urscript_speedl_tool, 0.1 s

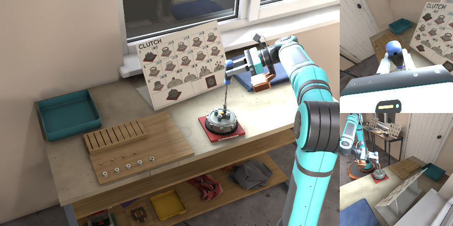R 203 827 1215, -93 37 0, 0 0 100, 33. Camera 1103, -2 65 76, 100 2 0

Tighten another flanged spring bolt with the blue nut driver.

speedl(in_tool([0.000, -0.002, 0.000, -0.13, 0.00, 0.04]), a=5)
rq_move(255)
